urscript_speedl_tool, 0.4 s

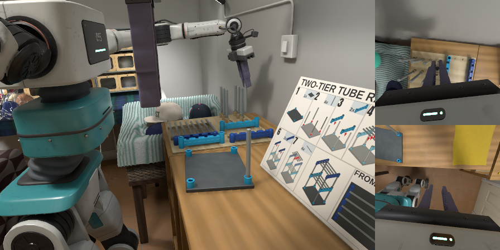R -53 68 339, 0 100 0, 6 0 -100, 30. L 253 211 1154, 24 96 11, 41 0 -91, 11. Base. Camera 406, -2 32 95, 100 6 0

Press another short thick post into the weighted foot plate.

speedl(in_tool([0.000, 0.000, 0.000, 0.00, 0.00, 0.00]), a=5) # right
rq_move(196) # right
speedl(in_tool([-0.150, 0.140, -0.090, -0.09, -0.06, 0.47]), a=5) # left
rq_move(255) # left
set_base([0.000, 0.000, 0.000])
